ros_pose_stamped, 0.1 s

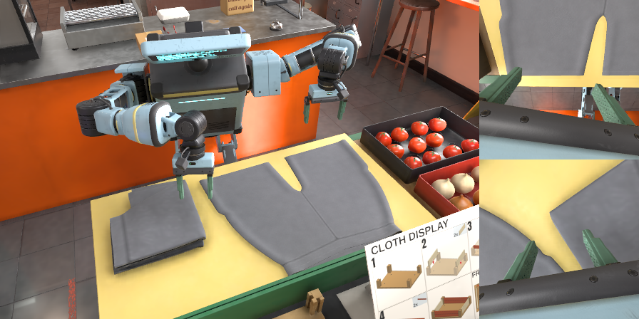R 590 -51 970, 28 -5 -96, -14 -99 2, 71. L 342 406 1019, 0 0 -100, 0 -100 0, 110. Base. Camera 1336 -12 1702, -77 9 -64, 15 99 -3
right_pose: {position: {x: 0.5896, y: -0.0514, z: 0.9696}, orientation: {x: 0.987, y: -0.067, z: 0.143, w: 0.018}}
right_gripper: {position: 0.0711}
left_pose: {position: {x: 0.3420, y: 0.4063, z: 1.0188}, orientation: {x: 1.000, y: 0.000, z: 0.001, w: 0.001}}
left_gripper: {position: 0.1100}
base: {forward: 0.0000, left: 0.0000, turn_left: 0.000}

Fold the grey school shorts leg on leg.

right_pose: {position: {x: 0.6379, y: -0.0711, z: 0.9603}, orientation: {x: 0.981, y: -0.080, z: 0.178, w: 0.022}}
right_gripper: {position: 0.0651}
left_pose: {position: {x: 0.3420, y: 0.4065, z: 1.0187}, orientation: {x: 1.000, y: 0.000, z: 0.000, w: 0.001}}
